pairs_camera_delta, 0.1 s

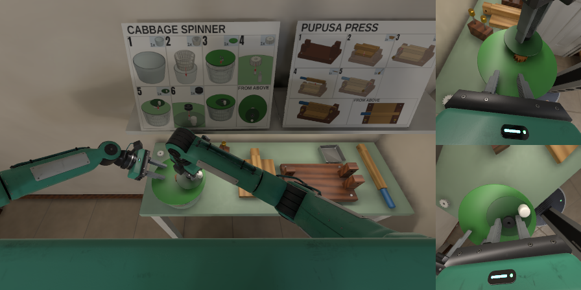R -111 112 748, -1 57 82, 79 51 -34, 32. L -223 106 782, 75 37 55, 2 81 -58, 40. Base. Head 0 54. Camera 1703, 0 -58 -81

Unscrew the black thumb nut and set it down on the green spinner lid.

R: position x=+0 y=+1 z=+1 rotation rx=-0.1 ry=+15.9 rz=+23.1 | L: position x=+0 y=+4 z=+4 rotation rx=-0.2 ry=-0.5 rz=+0.4 | base forward=+0 left=+0 turn_left=+0.0
